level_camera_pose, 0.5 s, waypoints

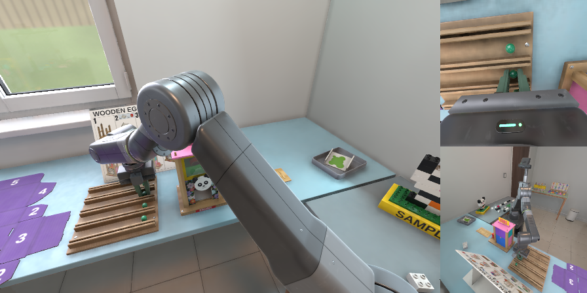R -291 520 513, 0 100 0, 96 0 27, 17. Base. Camera 1303, -2 54 84, 100 3 0
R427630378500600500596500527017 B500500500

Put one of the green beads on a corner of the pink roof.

R444585382500600500596500527000
